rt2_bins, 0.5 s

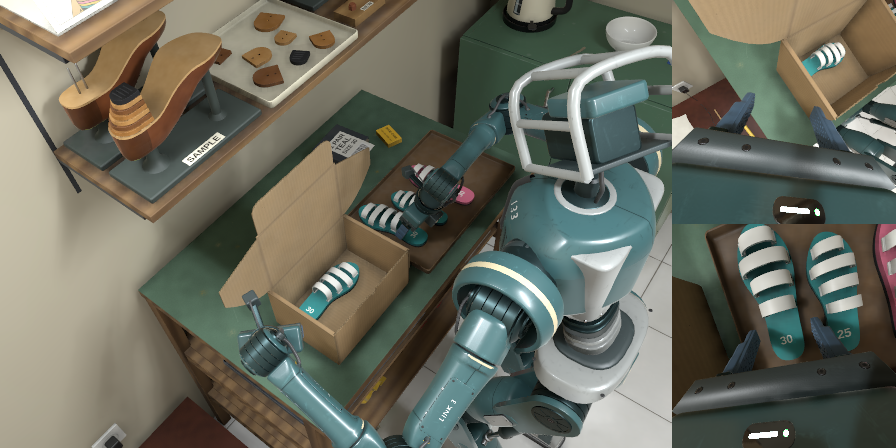R 406 -31 46, 38 -1 -92, -6 -100 -1, 72. L 400 440 189, 43 -44 -79, -71 -71 1, 78. Base. Camera -142 783 1250, 45 -45 -77, -78 -62 -9

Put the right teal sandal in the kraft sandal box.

0 134 127 112 128 128 129 114 128 128 128 128 128 128 74 128 128 128
